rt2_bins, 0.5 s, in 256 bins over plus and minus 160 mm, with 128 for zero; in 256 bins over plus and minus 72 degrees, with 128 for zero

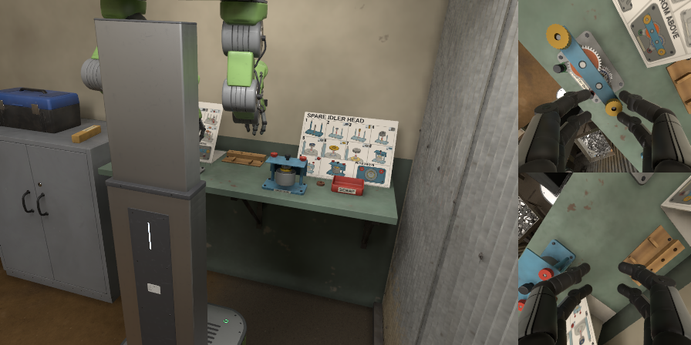R 494 -121 203, 0 0 -100, 72 69 0, 39, tips 18 -28 146, 18 28 146, -18 27 146, -18 -27 146. L 396 142 157, 0 0 -100, 80 -60 0, 40, tips 18 28 147, 18 -28 147, -18 -28 147, -18 28 147. Base. Camera -987 -562 626, 89 25 -37, 28 -96 4

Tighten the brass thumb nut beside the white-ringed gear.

0 128 128 128 128 128 128 176 128 128 128 128 128 128 128 128 128 128 128 128 128 127 127 128 128 179 178 128 128 128 128 128 128 128 129 128 128 128 128 128 128 128
